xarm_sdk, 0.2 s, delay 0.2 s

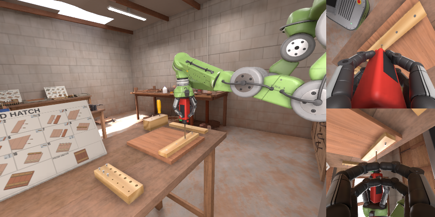R 564 -129 157, -26 72 -64, -94 -34 0, 0, tips 18 -8 130, 18 5 130, -18 6 130, -18 -7 130. L 536 8 168, -1 -5 -100, 86 51 -4, 18, tips 21 16 144, 18 -18 145, -18 -17 145, -18 17 144. Base. Camera 288 699 364, 46 -86 -21, -89 -46 -6
right.set_servo_cartesian([563.7, -128.5, 156.6, -179.9, 49.9, -70.0])
right.set_gripper_position(0)
right.move_thumb(18.5, -8.0, 130.0)
right.move_index(18.4, 5.1, 130.1)
right.move_middle(-18.4, 6.1, 129.7)
right.move_ring(-18.4, -6.8, 129.7)
left.set_servo_cartesian([536.2, 8.1, 168.3, -177.8, 2.1, 120.9])
left.set_gripper_position(121)
left.move_thumb(20.5, 15.7, 144.1)
left.move_index(18.4, -18.2, 144.9)
left.move_middle(-18.4, -16.7, 144.9)
left.move_ring(-18.4, 17.3, 144.4)
base.move(0.0, 0.0, 0.0)

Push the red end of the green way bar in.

right.set_servo_cartesian([566.0, -128.4, 155.9, -180.1, 49.9, -70.1])
right.move_thumb(18.4, -6.7, 129.3)
right.move_index(18.4, 2.2, 128.5)
right.move_middle(-18.4, 3.4, 128.4)
right.move_ring(-18.4, -4.1, 128.6)
left.set_servo_cartesian([537.0, 7.5, 162.6, -177.2, 1.0, 121.7])
left.set_gripper_position(20)
left.move_thumb(18.3, -14.2, 127.3)
left.move_index(18.4, 25.8, 116.1)
left.move_middle(-18.4, 26.5, 116.0)
left.move_ring(-18.4, -24.5, 116.7)
